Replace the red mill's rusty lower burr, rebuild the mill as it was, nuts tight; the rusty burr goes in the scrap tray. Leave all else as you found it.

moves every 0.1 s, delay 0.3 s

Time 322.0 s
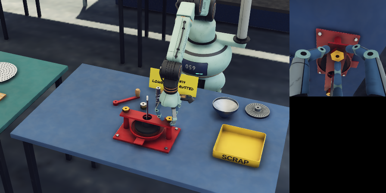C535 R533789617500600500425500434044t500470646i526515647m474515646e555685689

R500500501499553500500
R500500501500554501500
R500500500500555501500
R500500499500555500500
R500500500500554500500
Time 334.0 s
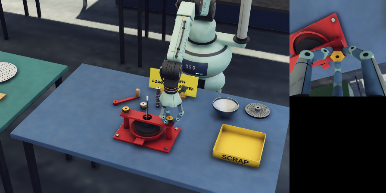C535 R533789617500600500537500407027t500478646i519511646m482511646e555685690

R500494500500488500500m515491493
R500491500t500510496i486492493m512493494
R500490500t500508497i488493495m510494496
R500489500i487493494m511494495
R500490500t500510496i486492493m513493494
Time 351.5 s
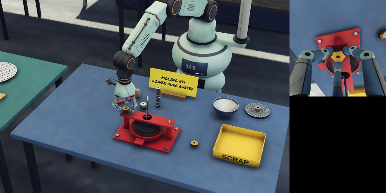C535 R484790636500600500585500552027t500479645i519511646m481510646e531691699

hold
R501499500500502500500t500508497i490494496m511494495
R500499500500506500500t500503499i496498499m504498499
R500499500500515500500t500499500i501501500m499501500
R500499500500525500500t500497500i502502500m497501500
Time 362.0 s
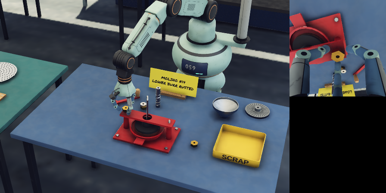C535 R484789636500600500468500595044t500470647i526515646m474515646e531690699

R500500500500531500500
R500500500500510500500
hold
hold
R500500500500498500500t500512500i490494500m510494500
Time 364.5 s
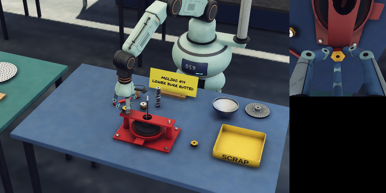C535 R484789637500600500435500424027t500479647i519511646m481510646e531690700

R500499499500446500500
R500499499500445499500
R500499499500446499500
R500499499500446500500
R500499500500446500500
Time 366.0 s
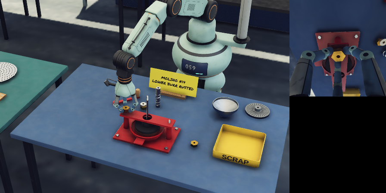C535 R484789636500600500576500565027t500480646i519511647m482511646e531690699

Rt500507497i491494495m509496496
R500500501500502500500t500502499i497498499m503499499
R500500501500505500500t500499500i501500500m499500500
R500500501500514500500t500497500i502502500m498501500
R500500500500525500500t500496500i504503500m496502500
R500500500500538500500t500492500i506504500m493504500
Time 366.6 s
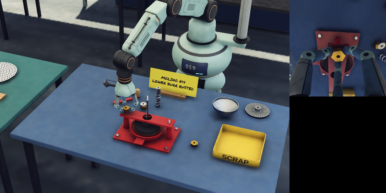C535 R484789636500600500575500566028t500478647i520511647m481511647e531690699

R500500500500549501500i505503500m494503500
R500500500500553501500t500496500m496502500
R500499500500552500500m499500500
R500499500500553500500
R500500500500555500500
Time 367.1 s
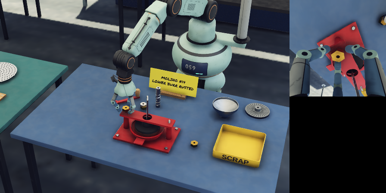C535 R484789636500600500600500507044t500470647i526515647m474515647e531690700

R500500500500554500500
R500500500500554500500
R500500500500553501500
R500500500500554501500
R500500499500554500500
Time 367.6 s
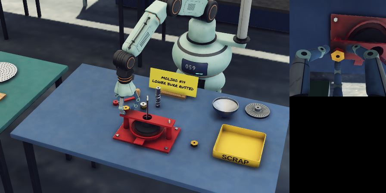C535 R484789636500600500560500420045t500470647i526515647m474515647e531690700

R500500499500553500500
R500500500500554500500
R500500501500554500500
R500500501500554500500
R500500500500553500500
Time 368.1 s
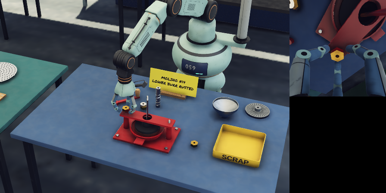C535 R484789636500600500464500407045t500470647i526515647m474515647e531690699

R500500500500553501500
R500500500500554501500
R500500500500554500500
R500500500500554500500
R500500500500554501500
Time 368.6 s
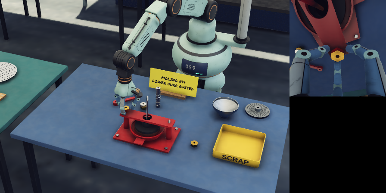C535 R484789636500600500402500481045t500470647i526515647m474515647e531690700

R500500500500553501500
R500500500500553500500
R500500500500550500500
R500500500500531500500
R500500500500512500500
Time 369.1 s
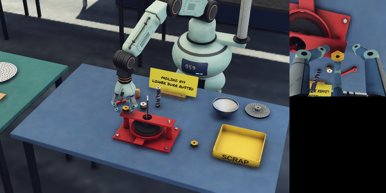C535 R484789636500600500432500573045t500470647i526515647m474515647e531690700

hold
hold
Rt500507500i495497500m506497500
Rt500513500i489494500m511494500
hold
Rt500503499i496498499m504498499
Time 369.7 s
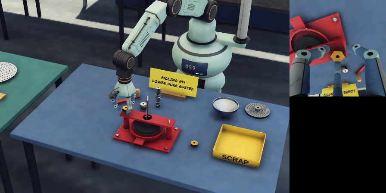C535 R484789636500600500464500593045t500470647i526515647m474515647e531690700

Rt500506496i493496496m508495495
Rt500511494i487492492m514492492
R500500500500499501500t500513493i485491491m516490491
R500499500500494501500t500513494i485492492m515491492
R500499500500486500500
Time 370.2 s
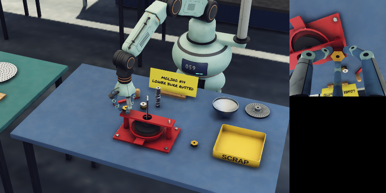C535 R484789636500600500464500593029t500478647i520511647m481511647e531690700

R500499500500469499500t500512495i486492493
R500499500500454499500
R500499500500446500500
R500499500500446500500
R500499500500445500500
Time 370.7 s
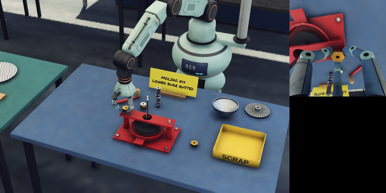C535 R484789636500600500442500581027t500479646i519511646m481510646e531690699

R500499500500444499500
R500499500500445499500
R500499500500446500500
R500499500500445500500
R499499500500445499500
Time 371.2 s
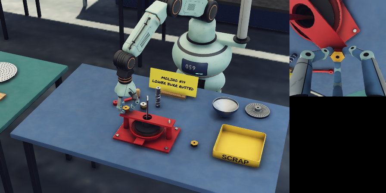C535 R484789636500600500400500492027t500479646i519511646m481510646e531690699

R499499500500445499500
R499499500500444500500
R499499500500446500500
R499499500500445500500
R499499500500446499500
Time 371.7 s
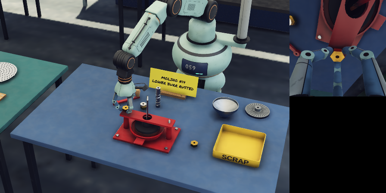C535 R484789636500600500456500410027t500478646i519510646m481510646e531690699

R499499500500445499500
R500500500500445500500
R500499500500449500500
R500497499500468500500
R499494500
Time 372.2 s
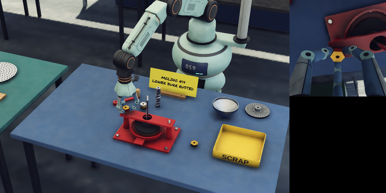C535 R484789636500600500554500416027t500479646i519510646m481511646e531690700

R500491500
R500489500500500500500i486493493m514490492
R500490500
R500491500
R500494500
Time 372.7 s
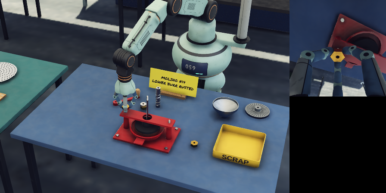C535 R484786636500600500587500451027t500479646i519510646m481511646e531688700

hold
hold
hold
R496495503500502500500
R491491508500505500500
R480497519500510500500
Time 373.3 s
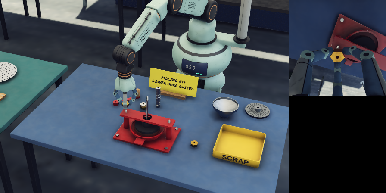C535 R484783636500600500587500451027t500479646i519510646m481510646e532687701

R471509528500515500500
R467520530500519500500
R469527529500522500500
R472535526500524500500
R476540522500523500500
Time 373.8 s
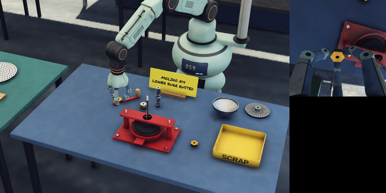C535 R474783645500600500577500436027t500479646i518511646m481510646e528686704

R483544516500520501500i488492494
R489545510500516501500
R495538505500509500500
R498529502500504500500
R500517500
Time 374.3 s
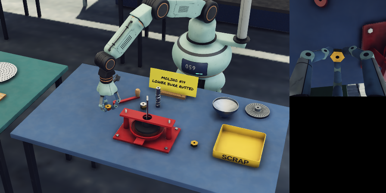C535 R461804657500600500546500411027t500479646i519510646m481510646e517697708

R501509500
R500503500
R500501500
hold
hold
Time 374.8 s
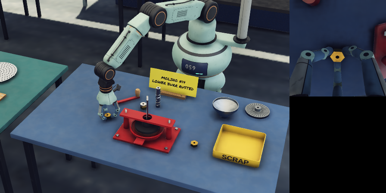C535 R460816658500600500540500408027t500479646i519510646m481510646e515707707

Rt500509496i490494495m511492494
R500500500t500503499i497498499m504497499
Rt500499500i501501500m499501500
R500499500t500497500i503502500m497502500
R500496500t500495500i504502500m496502500
R500492499t500482500i515509500m485509500
R500484500t500472500i524514501m476514500
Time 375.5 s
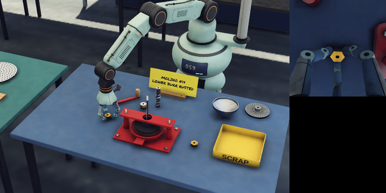C535 R460816658500600500540500408030t500477647i520511646m480511646e515707707

R500475500t500465500i531519500m469518500
R501462499500503501500t500469500i528517500m472517500
R503452497500506502500
R508448494500509503500
R512449490500511503500
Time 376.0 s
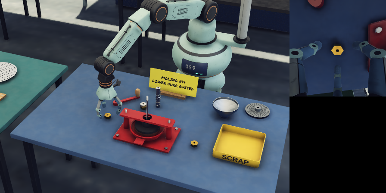C535 R460807658500600500540500408092t500445647i546526647m454526647e516701708

R517452485500513503500
R521454482500515504500
R525458479501516505500
R528460476501516505500
R531465473501516504500
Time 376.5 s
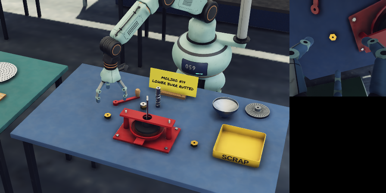C535 R467780652494600500520501402122t500431647i559534647m440535647e524683709

R533469471501516504500
R536473469502517505500
R537476468502516505500
R538482467502514504500
R538488467502513503500
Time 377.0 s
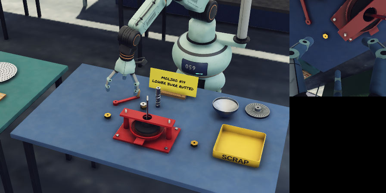C535 R483760639485599505489503401122t500430647i560534647m440535647e537674706

R535498470501511502500
R529508475501508502500
R517522485
R506535494500501500500
R500543500
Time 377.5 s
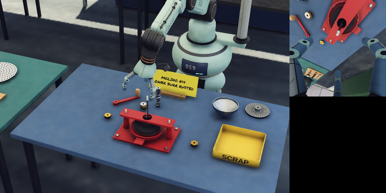C535 R503753622481597512465505406122t500430647i560534647m440535647e548681695

R499547501
R500549500
R500549500
R500543500
R500537501
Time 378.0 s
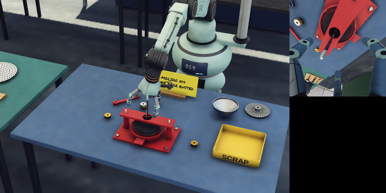C535 R506775620481597513463505407122t500430647i560534647m440535647e549690689

R500526500
R500516500
R500507500
hold
hold
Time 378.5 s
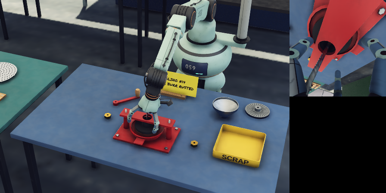C535 R506794620481597513463505407122t500430647i560534647m440535647e547700686

hold
Rt500513500i490494500m510494500
hold
Ri490494500m510494500
Rt500495500i490494500m510494500
Ri490494500m510494500
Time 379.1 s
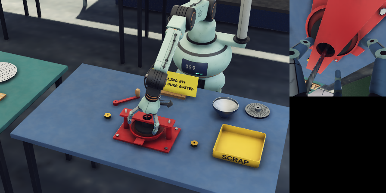C535 R506795620481597513463505407113t500435647i555532647m444532647e547701686

Ri490494500m510494500
Ri490494500m510494500
Ri490494500m510494500
Ri490494500m511494500
Ri489494500m511494500
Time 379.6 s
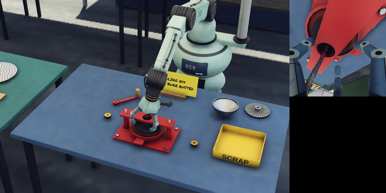C535 R506795619481597513463505407092t500432647i541523647m459524647e547701686

Ri489494500m511494500
Ri489494500m511494500
Ri489494500m511493500
Ri489494500m511493500
Rt500511500i496498498m504498498
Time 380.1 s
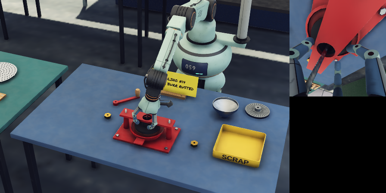C535 R506795620481597513463505407069t500432647i526515647m474515647e547701686

Rt500525499i486492492m515492492
Rt500516500i496497500m504498500
Rt500514500i490494496m510494496
Rt500526498i481487488m519487488
Rt500540493i470481473m530481472
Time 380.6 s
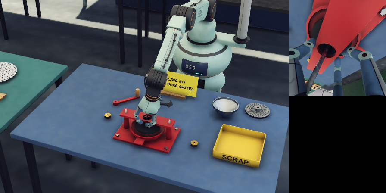C535 R506795620481597513463505407043t500439647i512508643m489507644e547701686

Rt500541492i475482476m525482475
R499499499501500500500t500543491i475481477m525481476
R500499499502500499500t500541492i476481478
R500500499m524480477
R500500499501500500500
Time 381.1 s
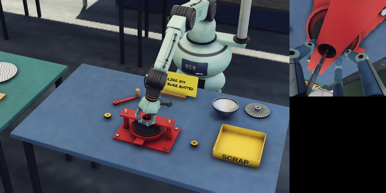C535 R506795620481597513463506407034t500441646i505506642m495506642e547701686

Ri477479478m524479477
hold
hold
R499498499
R500494499
R500490499i478479477m523478476
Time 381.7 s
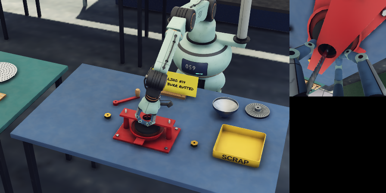C535 R506795620481597515463507407034t500441646i505506642m495506643e547702685

R500485499
R500483499
R500480499
R500482499
R500484499i478478477m522477476
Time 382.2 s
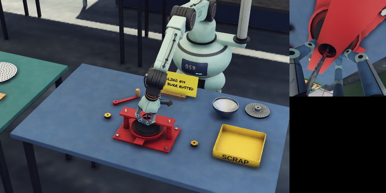C535 R506793620481597515463507407034t500441646i506506643m495506643e547701686

R500489500
hold
hold
Ri479477478m521477477
hold
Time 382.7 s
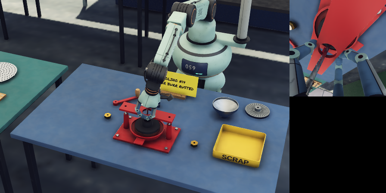C535 R506786620481597515463507407034t500441646i506506643m495506643e548697687

hold
hold
R501497501i480477478m520476478
hold
R501497501
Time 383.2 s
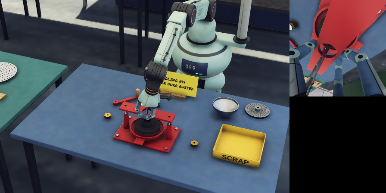C535 R506786620481597515463507407034t500441646i506506643m495506643e548697687

hold
hold
R501489501i481477479m519476478
R501478501
R501462500501500499500
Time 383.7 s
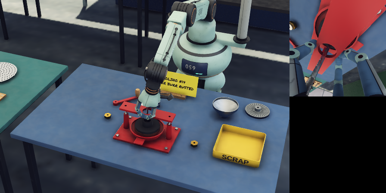C535 R506786620481597515463507407034t500441646i506506643m495506643e548697687

R500450500
R500444500m518475479
R499444503i482476480
R493452511
R484463521
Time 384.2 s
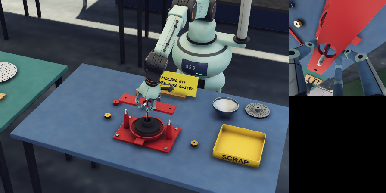C535 R506772620482597515463507407034t500441646i506506643m495506643e549691689

R475479533501501499500
R469493541500500498500i483476480m517475479
R467505543500500498500
R468510542501500498500
R469515540501500498500m516475480
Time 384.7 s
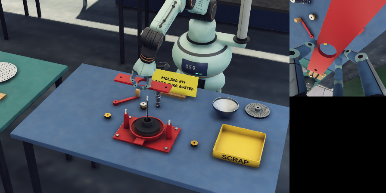C535 R499751628482597515463508408034t500441646i506506643m495506643e547678697

R468517540500500498500
R469520540
R470523539500500499500i484476481m515474480
R472526537500500498500
R473528536
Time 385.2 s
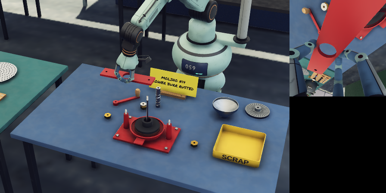C535 R482759651486598514463508407034t500441646i506506643m495505643e539669708

R473531535501500498500
R475533532500500498500
R477536529i485475481m515475481
R480540526500500499500
R485544521
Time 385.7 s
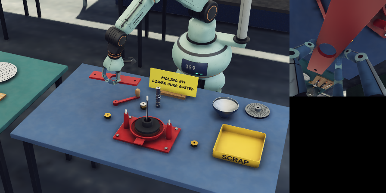C535 R465775671489598513464508407034t500440646i506505643m495505643e528672715

R489543516501500499500
R494534510501500499500
R498521503
R500508500
hold
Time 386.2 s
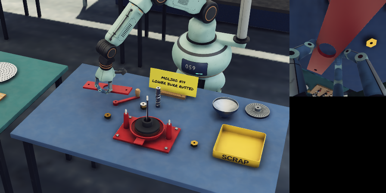C535 R455799684491599512464508407034t500440646i506505643m495505643e517684717

hold
hold
hold
hold
R501496500
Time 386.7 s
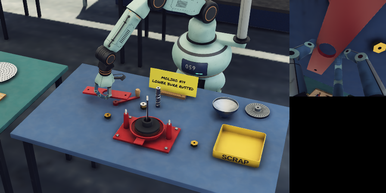C535 R454805684491599512464508407034t500440646i506505643m495505643e515688716

hold
hold
hold
R500505500499500499500
R500512501497500500500
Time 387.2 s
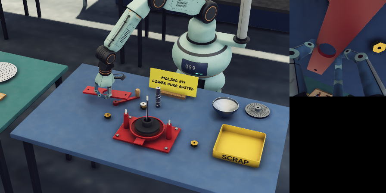C535 R455805684491599512464508407034t500440646i506505643m495505643e515688716

R500517501497501500500
R500516501498501500500
R501512501
R501506500
R501501500
